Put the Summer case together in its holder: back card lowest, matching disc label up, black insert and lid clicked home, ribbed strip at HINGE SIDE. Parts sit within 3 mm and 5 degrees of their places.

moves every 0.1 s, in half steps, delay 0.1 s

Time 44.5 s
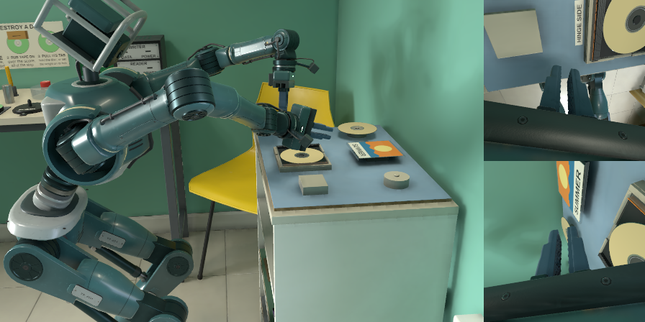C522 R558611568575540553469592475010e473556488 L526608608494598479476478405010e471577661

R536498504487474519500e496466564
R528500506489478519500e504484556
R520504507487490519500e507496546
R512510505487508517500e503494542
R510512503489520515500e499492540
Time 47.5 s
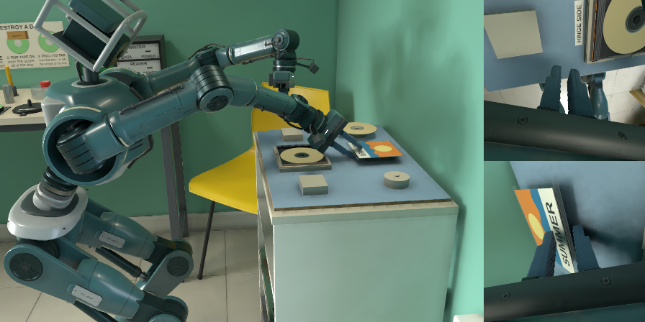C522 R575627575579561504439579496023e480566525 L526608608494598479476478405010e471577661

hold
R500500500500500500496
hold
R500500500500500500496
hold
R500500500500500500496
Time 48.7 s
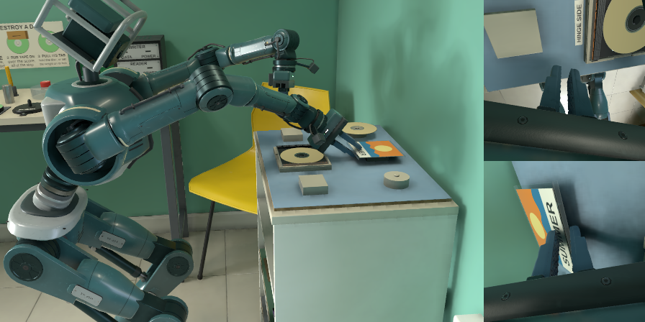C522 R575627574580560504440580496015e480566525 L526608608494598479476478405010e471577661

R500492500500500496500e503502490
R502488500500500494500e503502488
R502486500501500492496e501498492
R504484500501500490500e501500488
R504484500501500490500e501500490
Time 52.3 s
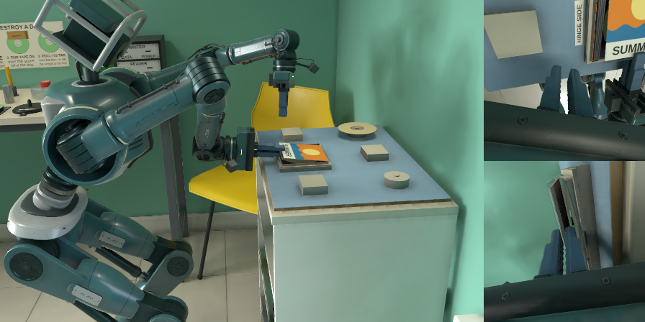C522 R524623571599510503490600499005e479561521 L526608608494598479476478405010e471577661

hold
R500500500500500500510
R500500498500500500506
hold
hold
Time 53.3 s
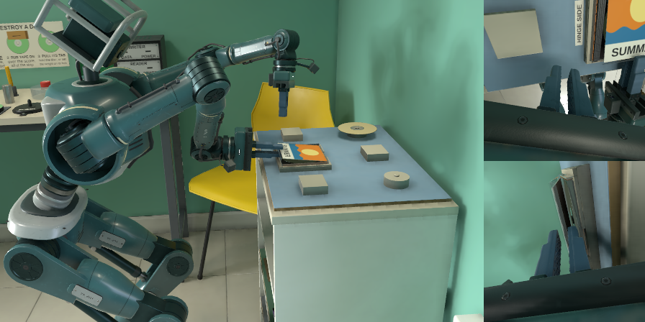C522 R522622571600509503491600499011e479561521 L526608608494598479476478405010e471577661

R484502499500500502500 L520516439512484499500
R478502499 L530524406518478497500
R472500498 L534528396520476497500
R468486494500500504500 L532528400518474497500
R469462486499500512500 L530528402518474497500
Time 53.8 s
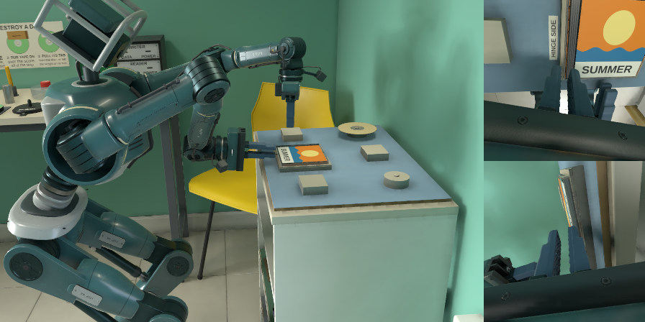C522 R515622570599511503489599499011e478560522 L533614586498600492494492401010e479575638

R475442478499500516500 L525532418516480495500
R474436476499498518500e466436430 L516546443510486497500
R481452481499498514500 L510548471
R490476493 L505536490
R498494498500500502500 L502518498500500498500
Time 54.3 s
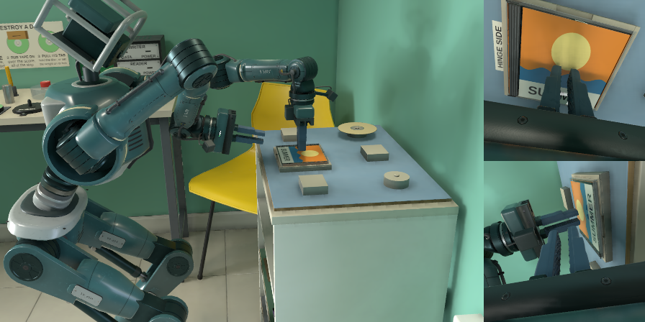C522 R510610566597523503477597499011e472548509 L536624573499600499505499400010e480579621

hold
hold
hold
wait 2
R504502500
hold
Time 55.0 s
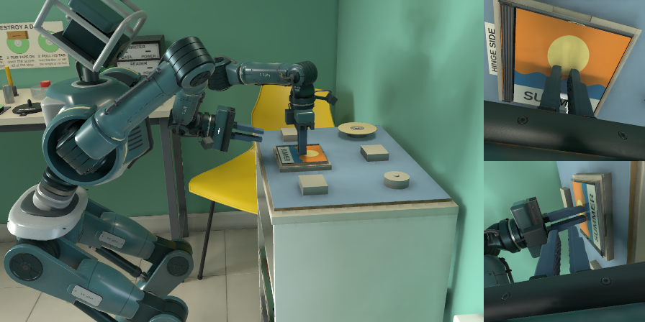C522 R510609566597523503477597499011e472548508 L537625573500600499505499400010e480579622

hold
hold
L500514500
L500522500
L500530502
L500538502
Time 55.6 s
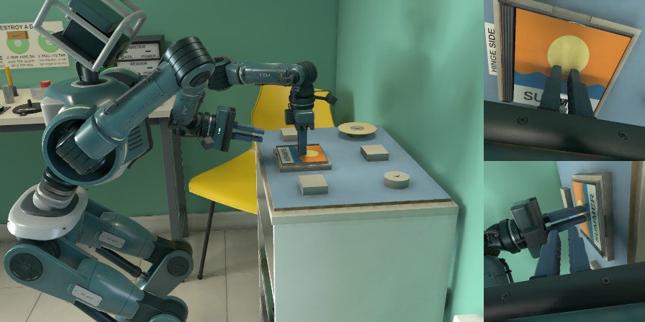C522 R510609565597523503477597499011e472548508 L537625573501600499505499400010e481579622

L500546502
L500552502
hold
L500552502
hold
hold
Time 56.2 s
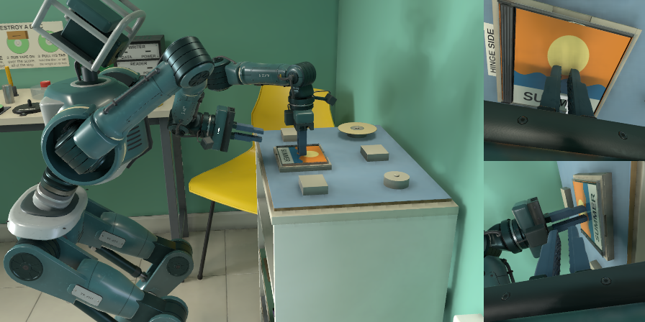C522 R510609565597523503477597499011e472548508 L537625573502600499505499400010e481580623

R504502500500500502540 L500530502502500504540
R506502500500500502540 L500506502502500504540
R504500500500500500540 L500486504500500504540
R500498502500500500540 L497466518500502502540
R498498502500500500540 L484450539492512501538
R500500500500500500540 L474450564486522501500
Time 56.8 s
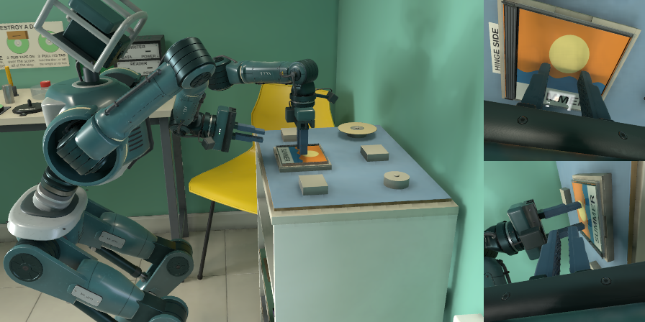C522 R510609565597524503476597499020e472548508 L535619576499600498502498400050e480577626

R500502502498500500540 L469454584480526503500
R500502500500500500540 L465456584480526503500
R500500500500500500532 L465456586480528503500
L467458580482526503500
R500500500 L479474549490516503500
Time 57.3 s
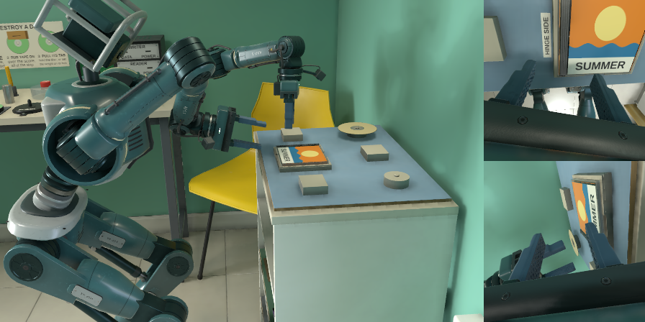C522 R510609566597524503476597498065e472548508 L527607598495598481478480404070e474576654

hold
hold
hold
hold
hold
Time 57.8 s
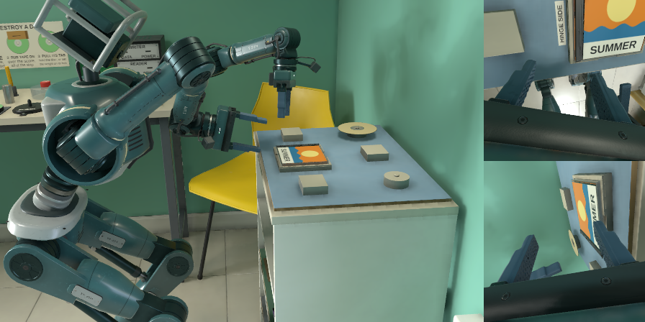C522 R510609565597524503476597498070e472548508 L526606600494598480476479405070e474576655

hold
hold
R498502500
hold
hold
R500500500
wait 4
L500500502
hold
hold
hold
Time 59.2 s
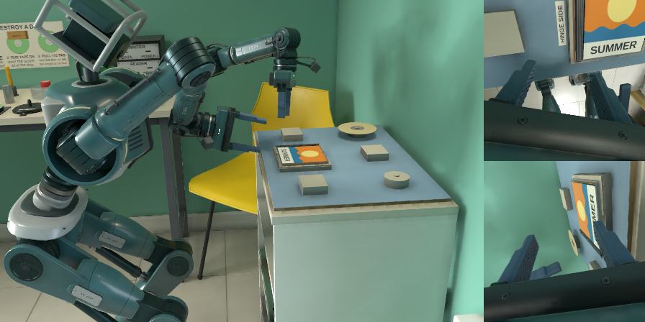C522 R510610565597524503476597498070e472548508 L526606600494598480476479405070e474576655

hold
hold
hold
hold
hold
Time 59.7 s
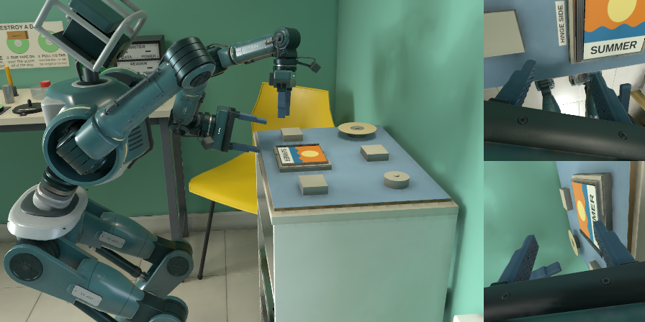C522 R510610565597524503476597498070e472548508 L526606600494598480476479405070e474576655

done
